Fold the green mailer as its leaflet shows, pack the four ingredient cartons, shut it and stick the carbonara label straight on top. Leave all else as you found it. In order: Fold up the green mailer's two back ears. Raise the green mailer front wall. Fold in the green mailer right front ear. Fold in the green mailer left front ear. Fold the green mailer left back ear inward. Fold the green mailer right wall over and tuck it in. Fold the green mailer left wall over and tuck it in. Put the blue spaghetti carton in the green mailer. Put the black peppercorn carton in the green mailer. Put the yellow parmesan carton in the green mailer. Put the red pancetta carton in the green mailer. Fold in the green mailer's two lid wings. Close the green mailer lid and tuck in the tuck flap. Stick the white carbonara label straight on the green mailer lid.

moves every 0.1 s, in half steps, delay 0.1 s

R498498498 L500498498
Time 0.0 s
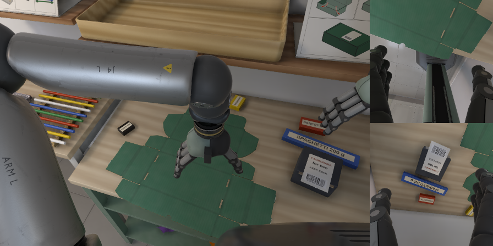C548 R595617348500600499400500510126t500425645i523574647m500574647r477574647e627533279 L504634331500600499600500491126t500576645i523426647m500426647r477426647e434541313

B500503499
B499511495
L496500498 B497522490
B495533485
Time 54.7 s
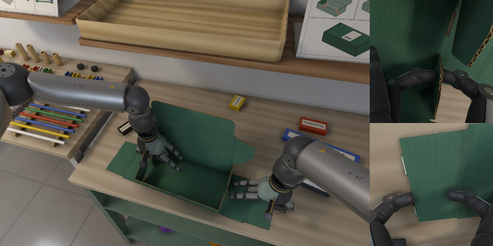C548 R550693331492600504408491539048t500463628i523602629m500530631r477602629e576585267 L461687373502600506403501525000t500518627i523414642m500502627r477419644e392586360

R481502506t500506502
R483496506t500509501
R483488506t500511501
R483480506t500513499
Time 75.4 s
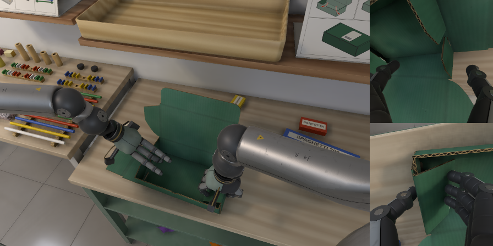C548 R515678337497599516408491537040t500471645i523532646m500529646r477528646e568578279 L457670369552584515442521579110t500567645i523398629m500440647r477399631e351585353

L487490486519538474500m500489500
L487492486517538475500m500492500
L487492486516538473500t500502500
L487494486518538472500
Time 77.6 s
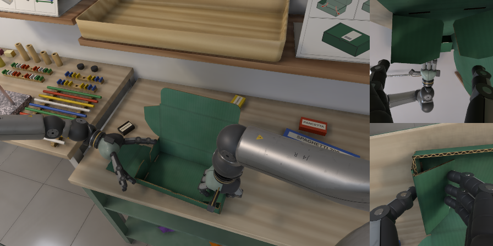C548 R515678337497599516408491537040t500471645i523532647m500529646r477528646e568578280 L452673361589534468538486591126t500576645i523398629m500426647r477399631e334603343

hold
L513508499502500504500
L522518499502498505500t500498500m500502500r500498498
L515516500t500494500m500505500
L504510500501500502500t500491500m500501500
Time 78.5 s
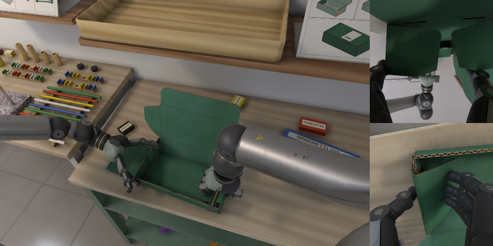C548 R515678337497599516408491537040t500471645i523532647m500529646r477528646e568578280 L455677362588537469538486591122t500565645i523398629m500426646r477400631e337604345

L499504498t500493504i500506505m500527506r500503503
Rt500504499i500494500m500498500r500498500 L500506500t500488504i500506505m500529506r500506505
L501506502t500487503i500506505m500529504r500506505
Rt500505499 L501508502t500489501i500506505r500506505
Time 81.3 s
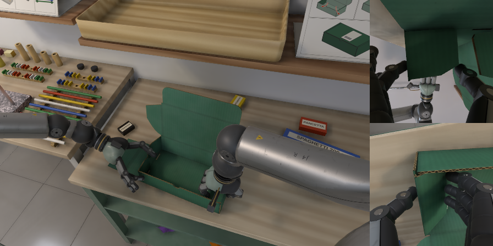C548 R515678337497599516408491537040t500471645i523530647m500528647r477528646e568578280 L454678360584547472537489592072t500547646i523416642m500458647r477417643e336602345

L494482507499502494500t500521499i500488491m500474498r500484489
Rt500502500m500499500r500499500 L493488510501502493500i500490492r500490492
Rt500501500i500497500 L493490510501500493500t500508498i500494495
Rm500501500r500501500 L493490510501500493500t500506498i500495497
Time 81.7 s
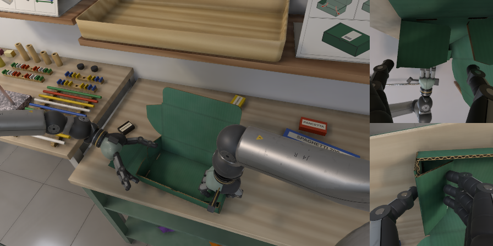C548 R515678336497599516408491537037t500472645i523530647m500527646r477526646e568578280 L453674362585544471538488592121t500569646i523402632m500430647r477400631e335601344

Rt500500499 L493492510501502493500t500505499r500497497
L495494504t500502500
Rm500501500
Ri500498499 L501498497
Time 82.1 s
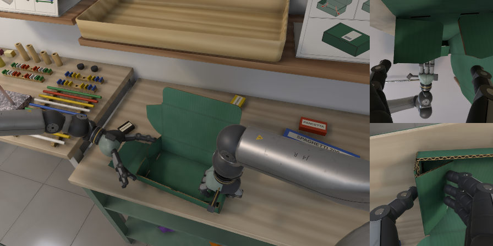C548 R515678336497599516408491537039t500471644i523530647m500528646r477527646e568578280 L451673364587540470538486591126t500574645i523397629m500428647r477400632e334601344

hold
Rt500501500i500497499
Rt500502500m500499500r500499500
Rt500503500i500496500
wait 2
Rt500501500
Ri500497499r500501500
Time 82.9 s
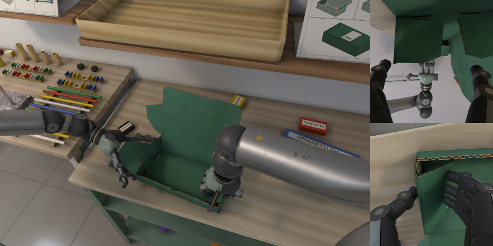C548 R515678336497599516408491537038t500472645i523530647m500527646r477526646e568578280 L451673364587540470538486591126t500574645i523397629m500428647r477400632e334601344

Rm500501500
Rt500499500
Ri500498500 L502502504501498502500
L502504510502496504500
Rt500501500 L503506512502494504500
Ri500497500 L503508512502494504500e510498508
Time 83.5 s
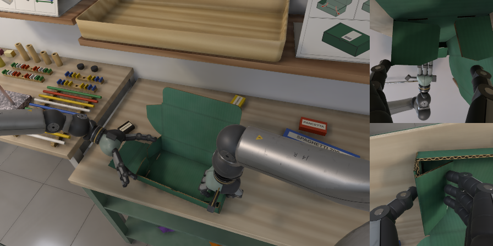C548 R515678336497599516408491537039t500471645i523530647m500528646r477527646e568578280 L452674366586542472537486592126t500574645i523397629m500428646r477400632e335601344

Rt500502500 L502512505e514500511
L502514499m500502501
Rt500501500
L500504496t500499500r500497498
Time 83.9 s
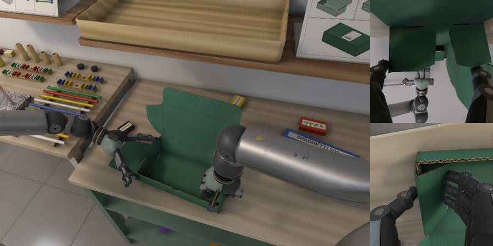C548 R515678336497599516408491537039t500471645i523530647m500528646r477527646e568578280 L452676367587543474535486593126t500574645i523397629m500426646r477400632e336601345

L502504495t500495500
L504506494t500492500
L504506494t500489500
Rt500499500i500498499 L503508492t500495502i500501501m500506502
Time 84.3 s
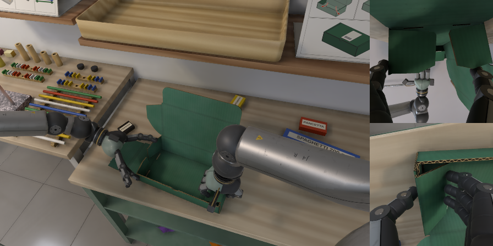C548 R515678336497599516408491537039t500471645i523530647m500528646r477527646e568578280 L453677367587543474535484592126t500572644i523397629m500426646r477398630e336602345

L503508492t500495503i500504503m500513504r500504503
L503508492t500492504i500506505m500520505r500506505
Rt500501500i500499500 L504508494t500490504i500506505m500519505r500506505
Rt500503499 L502508495t500489503i500506505m500517503r500506505
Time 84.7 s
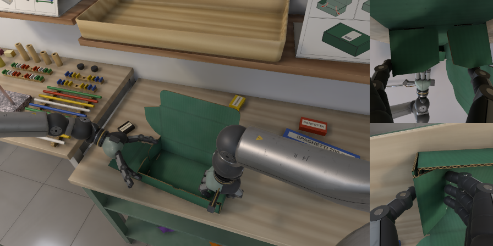C548 R515678336498599516408492537040t500470645i523529646m500528646r477527646e568578280 L453677366587543474535484592115t500568646i523401632m500436649r477401632e336602345

Rt500504499i500498500m500499500r500499500 Li500506505r500506505
Li500507505r500507505
Lt500494500i500507505m500512501r500507504
Rt500503500 Lt500494500i500506504m500512501r500507504
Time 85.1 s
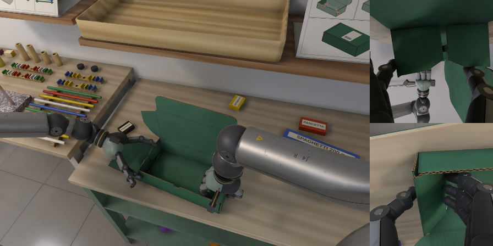C548 R515678336497599516408492537039t500471644i523529646m500527646r477526646e568578280 L453678366587543474535484592105t500562648i523408638m500440650r477408638e337602345

Rt500502500 Lt500494500i500505503m500513501r500507504
Ri500499500r500501500 Lt500493500m500514501r500507504
R502502499500502500500t500501500m500501500 Lt500493500i500503502m500515501r500507504
R504508500500504500500 Li500503502m500515500r500506503
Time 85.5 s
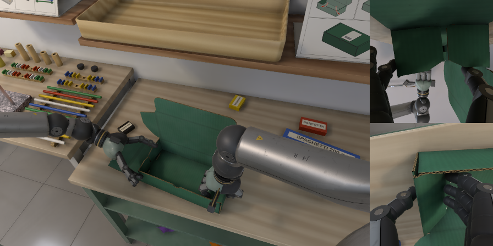C548 R515678336497599516408491538039t500471645i523529646m500527646r477527646e568578280 L453678365586543474536485592099t500557647i523414642m500441649r477418643e337602345

R509514500500506500500 Lt500494499m500515500
R508520499499504498500 Li500501500m500515500
R505518498498502496500t500499500r500501500 Li500499499r500502501
R502510499 Li500499499
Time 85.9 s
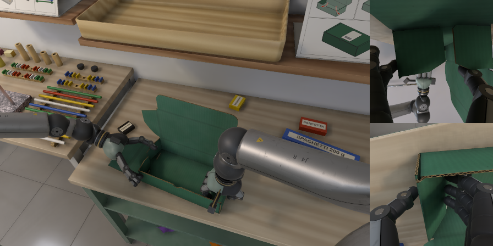C548 R517681336498599516409492540039t500471645i523529646m500528646r477527646e568580280 L453678365586543473536486592093t500553647i523417643m500443648r477421645e337602346

Li500502501
hold
hold
R498512501498502490500t500501500i500500501m500499500 Lt500498500i500502501m500513501
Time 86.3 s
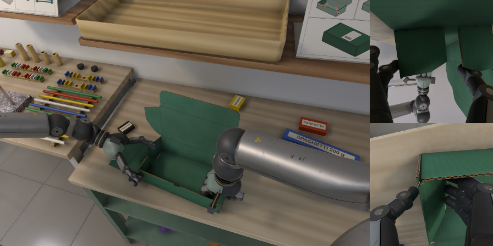C548 R517682336499599515409493541040t500471645i523529646m500528646r477528646e567580281 L453678365586543474535486592089t500552646i523417643m500446648r477422645e337602346

R496522500494502483500t500502500i500499500r500499500 Lt500498500
R494522501493502485500t500506499i500497500m500497500r500498500e462498548 Lt500510498i500479485m500490498r500475484
R497516499t500505499 Li500480486m500485497
R503506497498500496500t500505499i500496500m500497500r500497500 Li500482487m500483497
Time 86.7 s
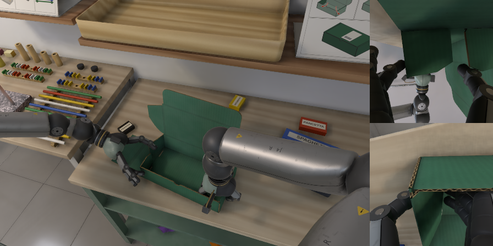C548 R516686337509599511409503542035t500474644i523529647m500526646r477526646e561580289 L453678366586543474535486593094t500557646i523405635m500445648r477406636e337602346

Rt500505499i500495499m500497499r500497500 Lt500505499m500493498
Rt500505499i500494499m500496499r500497500 Lt500502500m500499500
R503500497t500506499i500493499m500495499r500497500 Lm500502501
Rt500506498m500494499r500497499 Lm500502501
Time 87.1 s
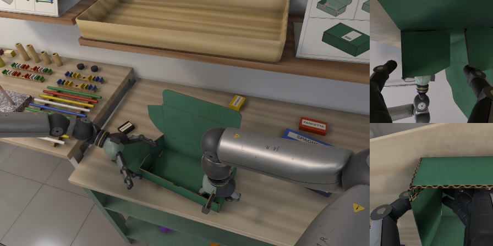C548 R516687337509599511409504542032t500476644i523528647m500526646r477524646e561580290 L453678366586543474535486593106t500562645i523398630m500438646r477398630e337602346

R499498498t500507498i500492498m500494499r500496499
R501498497t500508498i500492498m500494499r500496499 Lm500501500
R504496494t500509498i500492498m500494499
R505496491t500510497i500492498m500494499 L501498497501500502500
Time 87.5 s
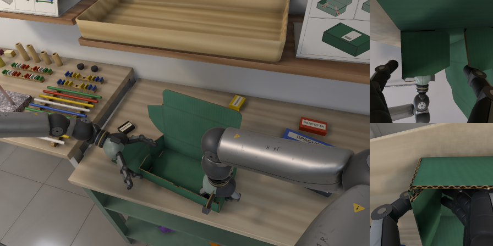C548 R516687337509599511409504542029t500477644i523526646m500524646r477521646e561580289 L453678366586543474535486593104t500562645i523398630m500440647r477398630e337602346

Rt500510497i500491498m500493498r500496499
Rt500511497i500490498m500492498r500495499
hold
R502498499501500502500t500512496i500489497m500491498r500495499
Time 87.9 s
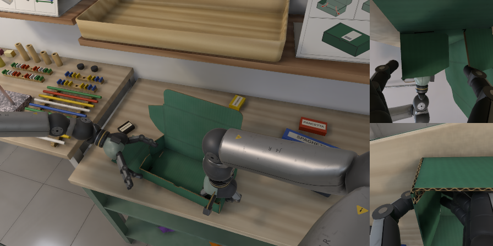C548 R517686336509599511409504542025t500479644i523525646m500522646r477520645e561580289 L453678366586544474535486593104t500562645i523398630m500440647r477398630e337602346

R504498498502498504500t500513496i500489497m500491498r500495499
R505500496502498505500t500514495i500488497m500491498r500494499
R506500495t500515495i500488497m500490498
R506500495502500504500i500487497m500489497r500493498
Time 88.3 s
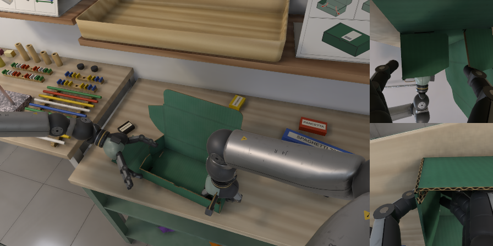C548 R518686336507599512409501541022t500481643i523524646m500521646r477519646e563580287 L453678366586544474535486593104t500562645i523398630m500440647r477398630e337602346

R506500495502500505500t500515494i500486496m500488496r500492497
R504500494502498505500t500516494i500486496m500487496r500491497
R504500494502498504500
Rt500517493i500485495m500487495r500490497
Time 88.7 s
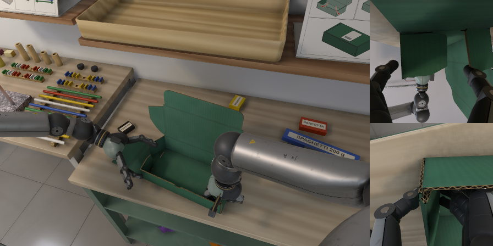C548 R519687335504599514409498541019t500483643i523522647m500520646r477518646e566581283 L453678366586544474535486593104t500562645i523398630m500440647r477398630e337602346

R501498497501500502500
Rt500518493i500484495m500486495r500489497
hold
Rt500519492m500485495r500489496
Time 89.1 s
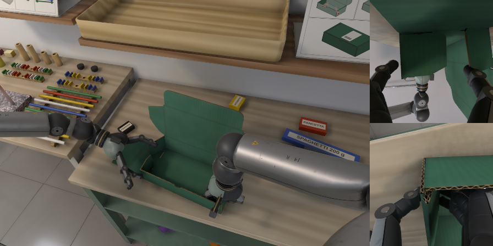C548 R519687335503599514409497541018t500484643i523521647m500519646r477517646e566582282 L453678366586544474535486593104t500562645i523398630m500440647r477398630e337602346

hold
hold
R500498496
hold
hold
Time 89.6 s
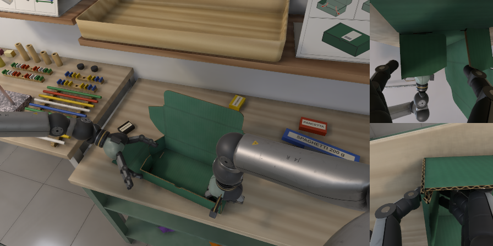C548 R519687335503599514409497541017t500484643i523521647m500519646r477517646e567582282 L453678366586544474535486593104t500562645i523398630m500440647r477398630e337602346

R501498497t500517493m500487495
R499496498499502498500t500508497i500493498m500494498r500495498
R497496499498506495500t500499500i500500501m500500501r500501500
R496494500497506493500i500501500m500501500
R496494500496506491500
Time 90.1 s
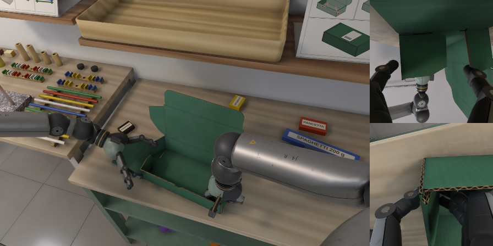C548 R519686335505599513410499543019t500483643i523522647m500520647r477518646e565581284 L453678366586544474535486593104t500562645i523398630m500440647r477398630e337602346

Rt500501499i500501499m500500499r500500499
Rt500501499m500501499r500500499
hold
Rt500498501i500495500r500502501
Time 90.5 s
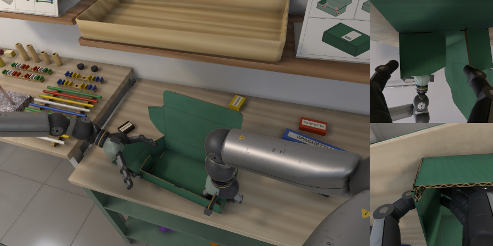C548 R518686335509599511411504545024t500480644i523524647m500522646r477520646e563580287 L453678366586544474535486593104t500562645i523398630m500440647r477398630e337602346

Rt500501500i500497499m500498500r500500501
Rt500511497i500493498m500493499r500494499
Rt500521491i500489496m500488497r500489497
Rt500523489i500488496m500488496r500488496
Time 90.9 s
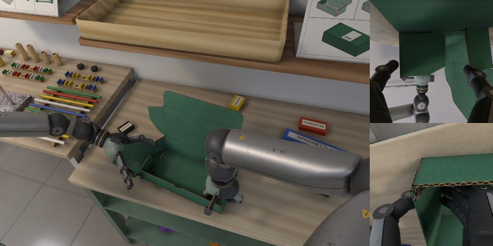C548 R518686335509599511411503545024t500479644i523523647m500521646r477520646e563580287 L453678366586544474535486593104t500562645i523398630m500440647r477398630e337602346

Rt500521490i500487496m500487496r500488496
Rt500517492i500487496m500487496r500488496
R503500497t500516493
R505500496
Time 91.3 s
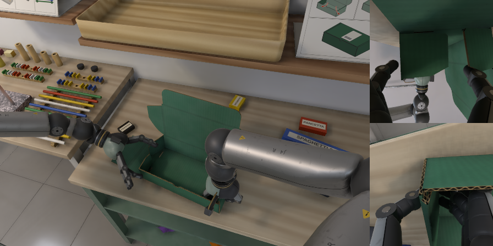C548 R518686335509599511411503545013t500487641i523519646m500517646r477516646e563580287 L453678366586544474535486593104t500562645i523398630m500440647r477398630e337602346

R506500495501500502500r500489496
R506498495502500504500
R507498492502500505500
R506500495
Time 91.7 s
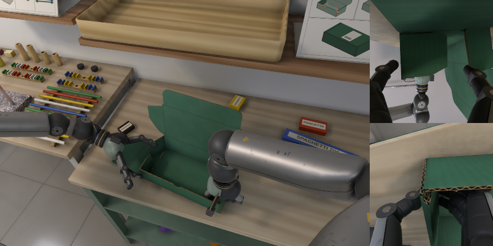C548 R519686334507599511411501545012t500487641i523518646m500517646r477516646e565581284 L453678366586544474535486593104t500562645i523398630m500440647r477398630e337602346

R505500496503500503500i500488496m500487495r500488495
R501500497503500503500
R501498497
hold
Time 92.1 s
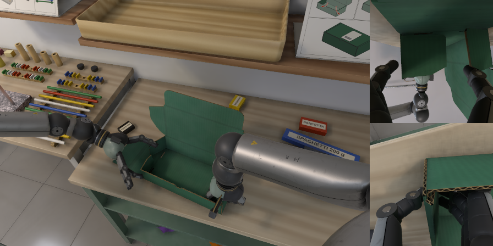C548 R520686334505599513411499545012t500488641i523518646m500517646r477516646e566581282 L453678366586544474535486593104t500562645i523398630m500440647r477398630e337602346

hold
hold
R499496498499500498500t500508497i500494498m500493498r500494498 L494482501500504509500
Rt500501500i500500501m500499500r500499500 L489466505499510516500
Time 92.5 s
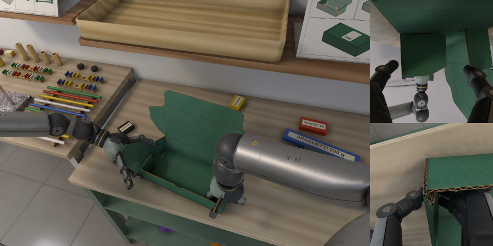C548 R520686334505599513411499545012t500488641i523518646m500517646r477516646e567581282 L453678366586544474536486592104t500562645i523398630m500440647r477398630e337602346

R498496501t500499500i500501500m500501500r500501500 L484470514499510518500
Rt500497502i500499500m500499500r500499500 L482486519502508519500t500499500m500501500
R499498498t500508498i500493498m500493498r500494498 L482490523504508518500t500495500m500505500
Rt500517493i500487496m500488496r500488496 L482492523503508516500t500492500m500508500
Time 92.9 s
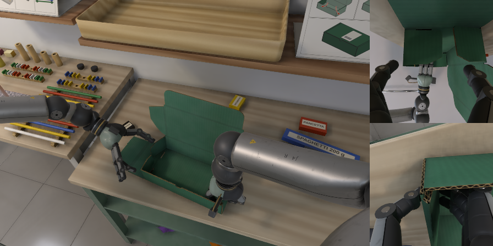C548 R520686334506599513411500545017t500484643i523520647m500519647r477518646e566581283 L449673370576557468544492589102t500561645i523398630m500441647r477398630e340593348

Rt500521490i500486495m500487495r500488496 L483500521501508517500t500489500m500511500
Rt500520490m500487495r500489496 L484506518501508517500t500491500m500512500
R501498497i500488496m500488496r500489496 L489512514503508516500t500493500m500510499
R501500497t500517492 L494520507503508516500t500495500m500505500
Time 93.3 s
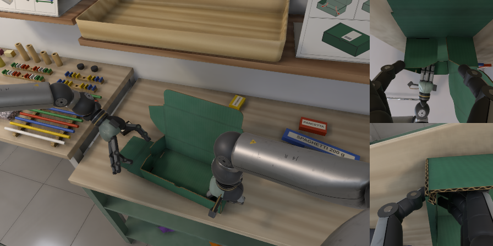C548 R520686334506599513411500545008t500489641i523516646m500515646r477515645e566581283 L445674374568565465549496587082t500552645i523398630m500452647r477398630e344589350

R503500497r500489496 L499520503502508514500t500494500m500503499
R503500497501500502500m500488496 L503520501502506514500t500502500m500506499
R503500497502500504500 L522514495t500493500i500503503m500519497r500502502
R503500497502500504500 L543508487t500501500i500499499m500500499r500500499
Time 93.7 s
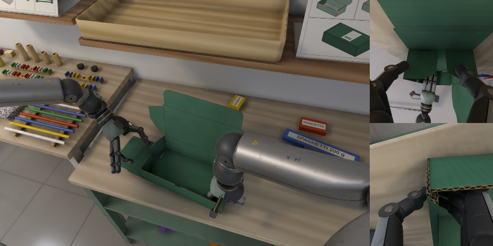C548 R520686334504599513411498545007t500490641i523516646m500515646r477514645e567582282 L446679375558572462554500584070t500549645i523398630m500462645r477398630e353587354

R503500497 L549504482t500496499
R501500497501500502500 L540500482t500496500i500500499m500499500r500499499
L529498482t500487499i500502502m500515498r500501501
L520498486t500499499i500496497m500497501r500496496
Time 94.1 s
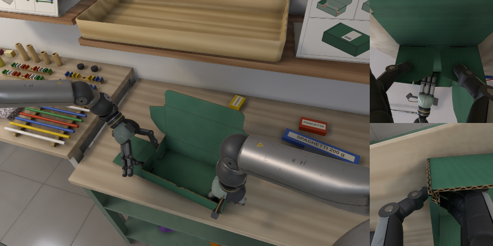C548 R521687334503599514411496545007t500490641i523516646m500515646r477514645e568582280 L455680372558572462554500584066t500545645i523400632m500462645r477401632e357589356

L512498492i500496496m500492501
L501496497m500486501
R499498498 L479490507i500497497m500490500r500498498e497486497
L462484513i500498498m500495500e481484493
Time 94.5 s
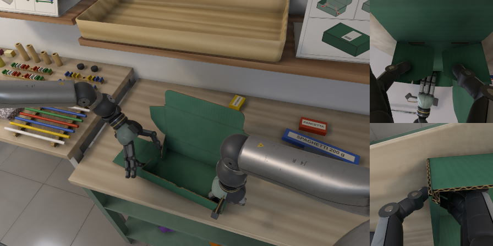C548 R521687334503599514411496545007t500490641i523516646m500515646r477514645e568582280 L456680371558572462554500584069t500544644i523400632m500458645r477401632e358589356

L471488509m500500499
Lm500502500r500498498
L499498498
hold
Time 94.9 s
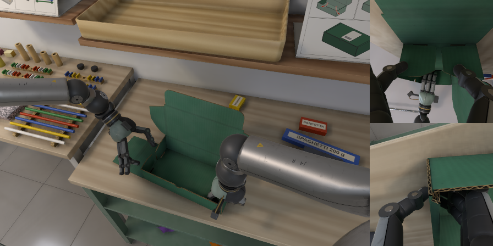C548 R521686334503599514411496545007t500490641i523516646m500515646r477514645e568582280 L451678373559572463554500584071t500545644i523401632m500456645r477403634e355587355

Lm500501500r500498498
Li500497498
Rt500511495i500491497m500491496r500492498 L497484497t500497495i500496497m500504495r500494495
Rt500507498i500493498m500493498r500494499 L495460498t500493491m500507491r500493494
Rt500505499i500495498m500494498r500496499 L508442490t500490487m500510487
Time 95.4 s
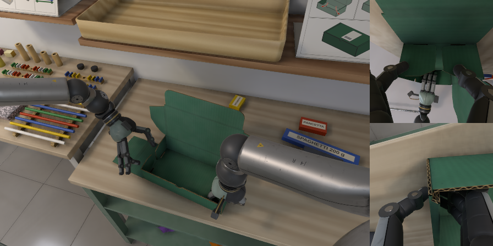C548 R521687334503599514411496545007t500490641i523515646m500515646r477514646e568582280 L451677373558572462554500584069t500544643i523399631m500458644r477404635e355586355

Rt500503499i500496499m500495498 L534436474t500489488m500510489
Rt500503499i500497499m500496498r500497499 L560446464491492504500t500492492m500510494
Rt500502499r500498499 L578468458473478508500t500495496m500510498
Rt500502500i500498499m500497499 L589482455459468512500t500497498m500507499e553526520
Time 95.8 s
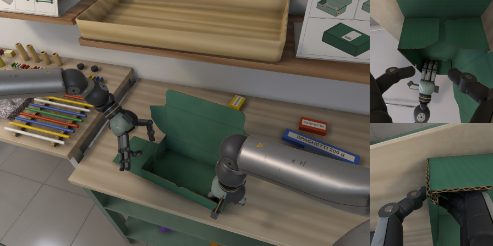C548 R521686334503599514411496545009t500488643i523516646m500515647r477515646e568582280 L458665369559572462552503586044t500532630i523399631m500470631r477400631e355582354

Rt500501500 L591486459453464513500t500498500m500506499e553532520
Rm500498499r500498500 L596484459453462513500t500495501m500505499
Ri500498499 L592486460453462513500t500493502m500504500
R499498498502500504500 L594484464453460513500t500495501
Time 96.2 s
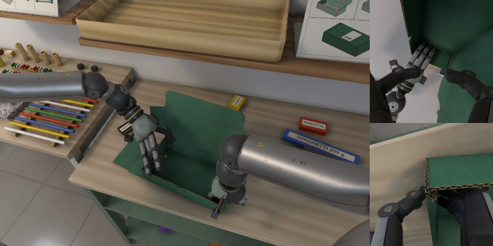C548 R521687334503599514411496545011t500487643i523517646m500516647r477515647e568582280 L481661359564563455523540589031t500527628i523399631m500479630r477399631e368591359

R501498497507498510500m500497499 L595486468451460513500t500496500
R503496497509498516500 L596486470451460513500t500497500
R503498497508498518500i500498500 L597488471451460513500t500501499m500502499
R501498497508496518500e525512454 L597490476451458513500t500499499i500501501m500505498r500501500e564546502
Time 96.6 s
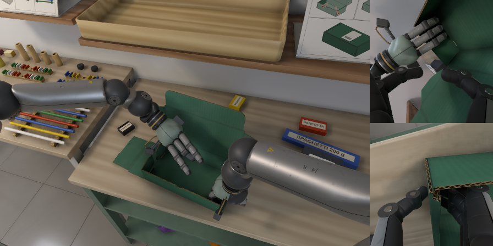C548 R521686334496598518411489544011t500487643i523517646m500516646r477515647e572584275 L500659353570555454496567574025t500523629i523399631m500481631r477399631e377599360

R501498497510496517500 L598494478449458514500t500498500i500498498m500501500r500498498
R499496498508498514500 L597498476451460513500t500498500i500499499m500502500r500498498
R499498498 L594506475459466512500i500498498m500498501
L579516475471476509500t500499500i500497497m500498501
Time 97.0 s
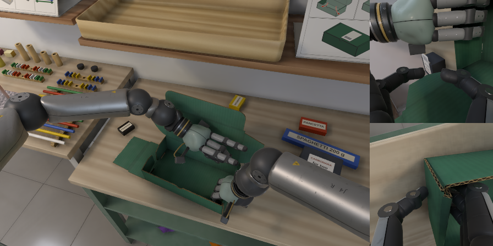C548 R521686334484596524412475541011t500487643i523517647m500516646r477515647e577587265 L522658348578546458470587540021t500522629i523399631m500483630r477401633e391610359

L553526481488488503500i500497497r500496496
L526524486497496499500
L507512492i500497497
hold
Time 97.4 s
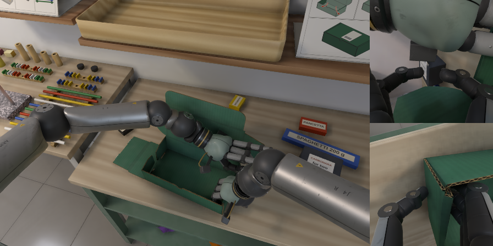C548 R521687334483596524412475541011t500487643i523517647m500516646r477515647e577587265 L535662344581544461463590524022t500521629i523400631m500481631r477401632e402617356

hold
hold
Rt500503499m500498500
R496498500 L496498500
L494498501
